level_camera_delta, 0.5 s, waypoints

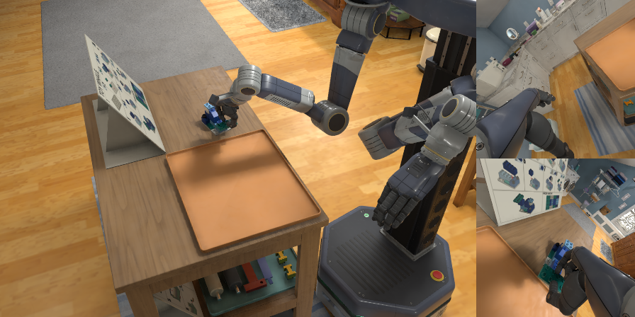R -75 846 1147, 0 100 -1, -56 1 83, 8, tips 18 30 107, 18 61 109, 6 45 62, -10 43 56, -22 42 51. L 317 740 673, 0 100 0, 85 0 53, 96, tips 15 12 123, 21 -106 124, 4 -106 125, -13 -107 122, -28 -104 102. Camera 920, -3 65 76, 100 5 0

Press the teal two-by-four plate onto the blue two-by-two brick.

R494516538501497500492t501507497i501492496m500500500r500499500l501499501 L500500500500500500500t500500500
